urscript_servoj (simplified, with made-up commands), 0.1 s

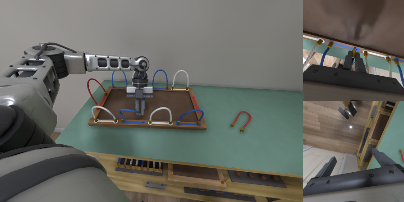R joints -2 135 6 132 -53 63 -110, 301 -291 1054, 0 0 -100, 56 83 0, 110. L joints 88 64 -100 96 -70 90 65, 370 299 915, -36 -22 -90, 57 -82 -2, 12. Torso joints 417. Base. Head 35 41. Camera 109 49 1298, 61 44 -66, 58 -81 0
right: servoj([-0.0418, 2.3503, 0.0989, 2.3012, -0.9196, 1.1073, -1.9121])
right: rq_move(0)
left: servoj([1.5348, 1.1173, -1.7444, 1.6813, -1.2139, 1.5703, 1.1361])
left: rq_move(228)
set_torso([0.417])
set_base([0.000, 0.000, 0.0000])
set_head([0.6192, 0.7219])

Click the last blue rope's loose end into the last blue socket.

left: servoj([1.4939, 1.0617, -1.7341, 1.5681, -1.0871, 1.6399, 1.0652])
left: rq_move(255)
set_base([0.000, 0.000, -0.0003])
